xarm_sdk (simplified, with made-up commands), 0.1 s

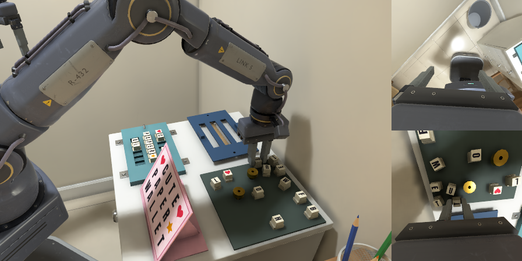R 464 -557 749, -1 0 -100, -68 73 1, 23. L 368 167 958, 0 0 -100, 0 -100 0, 110. Base. Camera -94 -667 1226, 72 37 -58, 46 -89 -1
right.set_servo_cartesian([463.7, -557.2, 748.7, 179.7, -0.2, -137.0])
right.set_gripper_position(177)
left.set_servo_cartesian([368.2, 167.1, 958.4, -179.9, 0.1, 0.0])
left.set_gripper_position(850)
base.move(0.0, 0.0, 0.0)

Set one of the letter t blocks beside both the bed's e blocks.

right.set_servo_cartesian([463.4, -557.1, 748.9, 179.8, -0.1, -137.0])
right.set_gripper_position(100)
left.set_servo_cartesian([368.1, 167.2, 958.4, -179.9, 0.1, 0.0])
